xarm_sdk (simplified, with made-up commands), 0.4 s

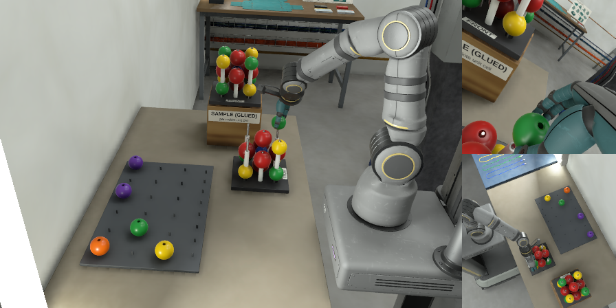R 292 -321 172, 17 -4 -99, -25 -97 0, 37, tips 13 13 104, 18 64 105, 4 63 105. Base. Camera 396 811 747, 3 -85 -53, -100 -6 4
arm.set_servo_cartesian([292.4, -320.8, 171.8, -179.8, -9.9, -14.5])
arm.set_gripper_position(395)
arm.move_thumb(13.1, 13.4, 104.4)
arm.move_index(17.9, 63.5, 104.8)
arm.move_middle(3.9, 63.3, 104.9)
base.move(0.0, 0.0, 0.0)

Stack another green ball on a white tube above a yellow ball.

arm.set_servo_cartesian([292.9, -320.1, 141.1, -179.7, -10.0, -14.5])
arm.set_gripper_position(232)
arm.move_thumb(13.4, 25.6, 102.4)
arm.move_index(17.3, 56.1, 103.4)
arm.move_middle(4.3, 58.9, 103.8)
base.move(0.0, 0.1, 0.0)
